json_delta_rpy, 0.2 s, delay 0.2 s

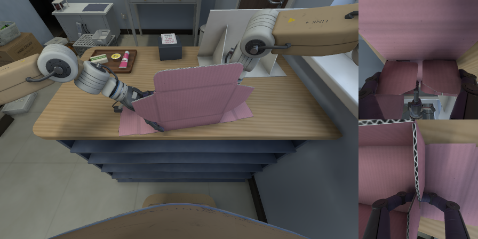R 456 -133 862, -3 19 -98, 17 -97 -20, 0, tips 0 -9 129, 0 4 127. L 431 75 890, 9 -68 -73, 98 18 -5, 126, tips 0 86 137, 0 -82 139. Base. Head 0 54. Camera 98 2 1310, 58 0 -82, 0 -100 0

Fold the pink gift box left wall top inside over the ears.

{"left": {"position": {"x": 0.6, "y": -0.7, "z": -1.1}, "rotation": {"roll": 0.3, "pitch": -0.7, "yaw": 0.2}, "index": {"index_x": 0.0, "index_y": 1.4, "index_z": 0.6}}}
